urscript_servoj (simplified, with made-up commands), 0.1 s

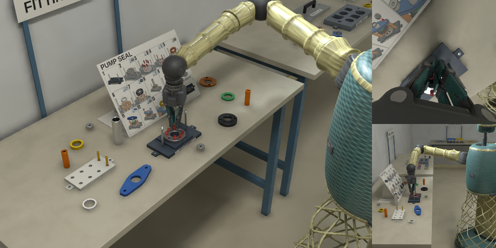R joints 107 60 65 111 95 78 -30, 689 -329 61, 0 -1 -100, -98 20 0, 9. Torso joints 620. Base. Camera 632 1157 1112, 1 -81 -58, -100 -1 0
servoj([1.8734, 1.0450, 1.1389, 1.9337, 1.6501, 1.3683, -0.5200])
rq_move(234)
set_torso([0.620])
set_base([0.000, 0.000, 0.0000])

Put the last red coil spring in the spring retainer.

servoj([1.8690, 1.0436, 1.1357, 1.9343, 1.6446, 1.3616, -0.5174])
rq_move(240)
set_base([0.000, 0.000, 0.0002])
